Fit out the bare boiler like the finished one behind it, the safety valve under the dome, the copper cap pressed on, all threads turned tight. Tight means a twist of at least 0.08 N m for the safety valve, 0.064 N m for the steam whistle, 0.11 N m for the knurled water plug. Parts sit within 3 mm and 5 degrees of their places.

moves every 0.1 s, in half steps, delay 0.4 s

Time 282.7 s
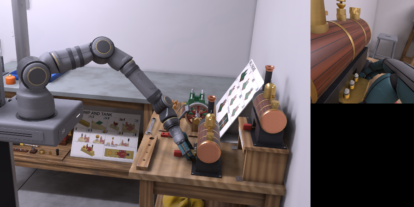C520 R539653542562578492487500401055t512505604i520573605m505573605e451570585

Rt500498500i500502500m500502500
R500498500t500498500i500503500m500502500
Rt500495500i500505500m500505500
Ri500503500
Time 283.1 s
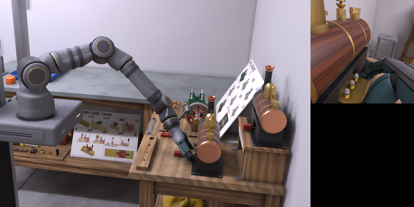C520 R539653542562578492487500401058t512504604i520574605m505574605e451570585

Rt501498500i500502500
hold
hold
hold
R498498498e501494494
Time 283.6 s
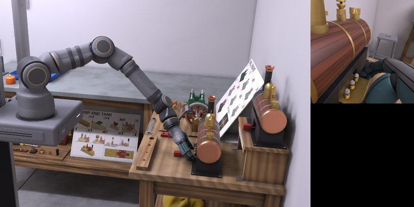C520 R539653542562578492487500401067t512499604i520579605m506579605e451570584

R488498499e496488500
R474500501e491484509
R461502504500502500500
R457504503500504502500
R470502503
hold
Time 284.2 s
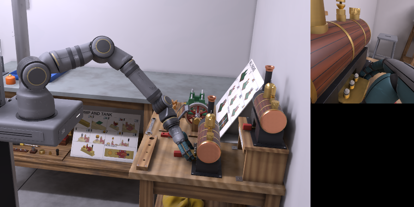C520 R539653542562578492487500401068t513499604i520579605m506580605e451569584

R496500500500502500500
hold
hold
R496500500t500504500i500498500m500497500
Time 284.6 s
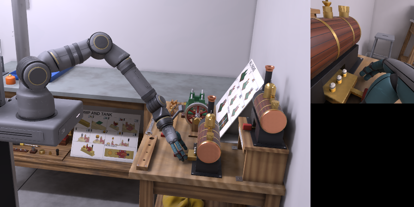C520 R532653542561579491485500401068t513499604i520579605m506580605e449566587

R492500499t500509500i500492500m500492500
R490500499t500513500i500489500m500488500
R488498499t500513500i500489500m500488500
R490500501t500512500i500489500m500488500
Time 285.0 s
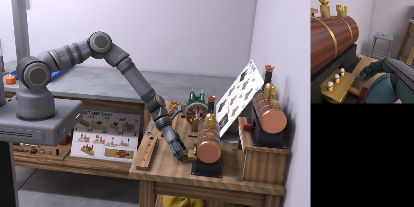C520 R532654543561579490484500401068t513499604i520579605m506580605e449566587

R488500501t500499500i500498500m500498500
R490500501t500504500i500498500m500498500
R490498499t500501500i500497500m500498500
R488500499t500504500i500494500m500495500
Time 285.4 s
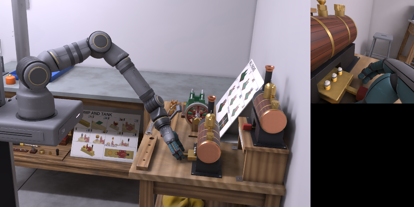C520 R530654543561579490485500401045t513511604i520569606m506568605e448565588

R488500499t500504500m500496500
Rt500505499m500498499
Rt500501500m500499500
Rt500502500i500498500m500498500
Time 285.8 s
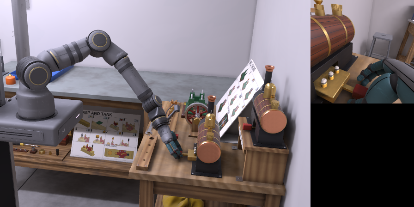C520 R528654543561579490485500401035t513516605i520564606m505563605e447565589

Rt500507499i500495499m500496499
Rt500501500i501500500m500500501
Rt500501500i500497500m500498500
Rt500502500i500496500m500496500
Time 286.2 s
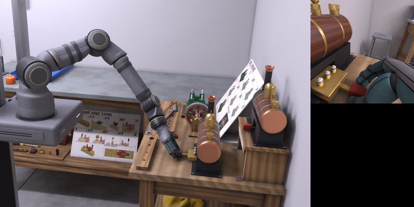C520 R527654543561579490484500401027t513520604i520559606m505559605e446564590

Ri500495500m500495500
Rt500503500i500495500m500495500
Rt500501500i500499500m500495500
Ri500498500m500499500
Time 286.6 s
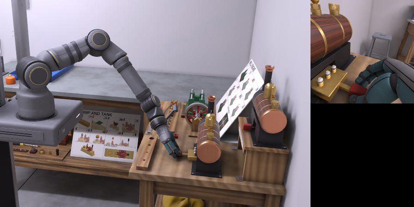C520 R527654543561579490484500401021t513523604i520556605m505557605e446564590

Rt501509497i499496498m500497498
Rt501516495i499493497m499495497
Rt501517495i499492497m499493497
hold
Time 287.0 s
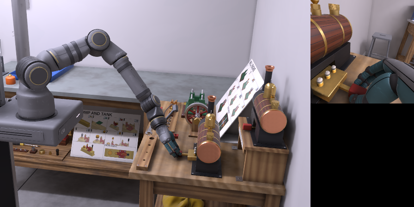C520 R527654543561579490484500401016t513523604i520552606m506552606e446564590

hold
Rm500492497
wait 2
R510496497
R523492494
R535492492
R541494490
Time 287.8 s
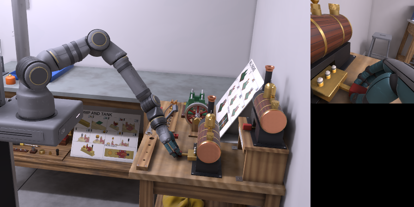C520 R527654543561579490484500401013t513526604i521551605m505552605e446564590

R543498493
R541498494
R533500495
R523502496
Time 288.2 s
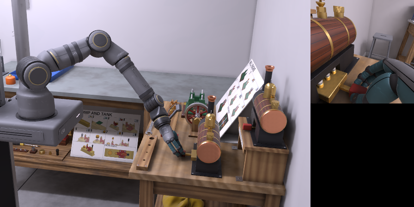C520 R531653542561579490484500401013t513526604i521551605m505552605e448564588

hold
R504500498
hold
hold
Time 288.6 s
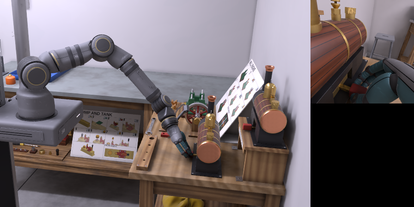C520 R538653542561579490484500401013t513526604i521551605m505552605e451568583

Rt502512496i498494498m500495497
Rt501504499i499498499m500498499
Rt500499500i500501500m500501500
Rt500499500i501501500m500501500
Rt500498500i501502500m500502500
Rt500498500i500502500m500502500
Rt500494500i500506500m500507500
Ri500506500
Rt500497500i500505500
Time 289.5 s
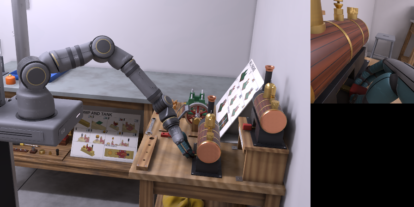C520 R539653541561579490484500401017t512524604i521553605m506553605e452568582

hold
hold
hold
hold
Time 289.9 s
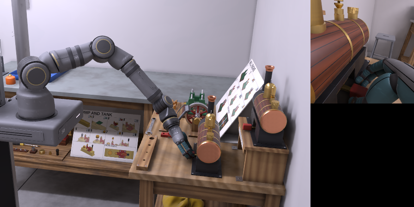C520 R539653541561579490484500401028t512519604i521559605m506559605e452569582

R486488501t500494500i499506500m500506500
R472474503t500488500i499512500m500512500e480470520
R459462504t500484500i500516500m500516500e469454525
R455458505t501485500i500515500m500515500e465450522
R447450504i500509500e460442520
R437438507e448430519
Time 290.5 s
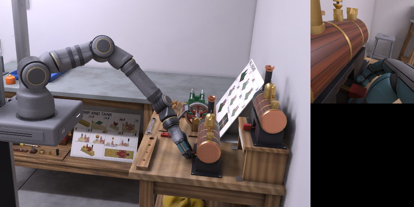C520 R537652542561579490484500401036t512516604i520564605m506564605e452568582

R423418510t500498500e430414515
R412406511e415402505
R410404511e408404492
R419414509e414414481
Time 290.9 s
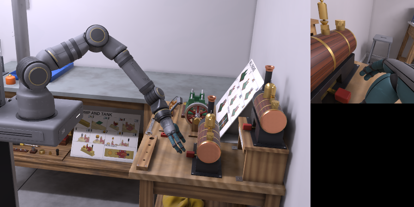C520 R529644543561578491485500401068t513500604i520580605m506580605e446559587

R437432507500500502500e428436476
R455452503
R476474501
R490488499
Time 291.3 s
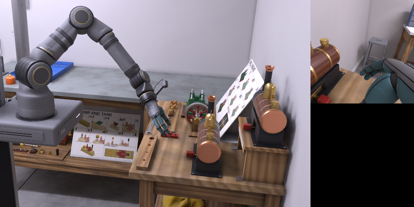C520 R514628545561578491485500401070t513498604i520580605m506581605e432543588

hold
hold
hold
hold
